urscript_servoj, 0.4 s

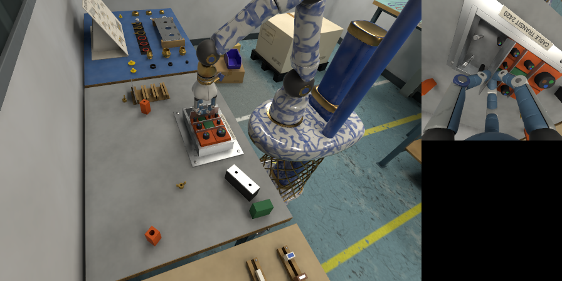R joints 5 10 -2 120 -4 48 -94, 426 -56 100, 2 -6 -100, 0 100 -6, 0, tips 0 -9 146, 6 4 146, -5 4 146. Torso joints 528. Base. Camera 653 561 705, -26 -59 -77, -94 33 7
servoj([0.0824, 0.1746, -0.0322, 2.1019, -0.0740, 0.8432, -1.6401])
rq_move(255)
set_thumb([0.000, -0.009, 0.146])
set_index([0.006, 0.004, 0.146])
set_middle([-0.005, 0.004, 0.146])
set_torso([0.528])
set_base([0.000, 0.000, 0.0000])

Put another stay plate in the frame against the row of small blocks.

servoj([0.0818, 0.1918, -0.0316, 2.1107, -0.0755, 0.8161, -1.6361])
rq_move(253)
set_thumb([0.000, 0.004, 0.139])
set_index([-0.009, -0.005, 0.136])
set_middle([0.010, -0.005, 0.136])
set_base([0.000, 0.000, 0.0005])
